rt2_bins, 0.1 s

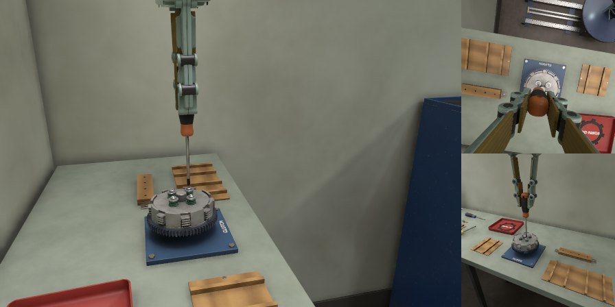R 795 -41 275, 0 0 -100, -66 75 0, 31. Base. Camera 429 524 395, 42 -85 -32, -90 -44 0

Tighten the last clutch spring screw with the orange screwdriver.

0 128 128 128 126 127 161 224 128 128 128
